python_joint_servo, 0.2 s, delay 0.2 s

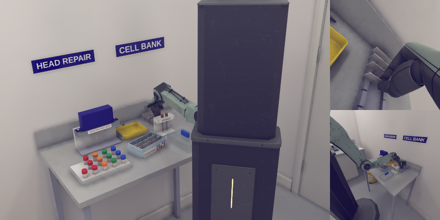R joints -47 18 78 -21 -53 8, 574 440 36, 28 -10 -95, 75 64 15, 0, tips 19 45 149, 23 60 150, 8 52 78, -13 50 71. Torso joints 697. Base. Camera -1081 -27 821, 89 23 -40, 23 -97 -4
arm.servo_j([-0.815, 0.323, 1.366, -0.366, -0.923, 0.144])
arm.gripper.move(0.000)
arm.move_thumb(0.019, 0.045, 0.149)
arm.move_index(0.023, 0.060, 0.150)
arm.move_middle(0.008, 0.052, 0.078)
arm.move_ring(-0.013, 0.050, 0.071)
torso.move(0.697)
base.move(0.000, 0.000, 0.000)

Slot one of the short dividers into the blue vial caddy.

arm.servo_j([-0.815, 0.300, 1.400, -0.363, -0.933, 0.139])
arm.move_thumb(0.021, 0.059, 0.144)
arm.move_index(0.024, 0.053, 0.147)
arm.move_middle(0.008, 0.053, 0.076)
arm.move_ring(-0.014, 0.051, 0.067)
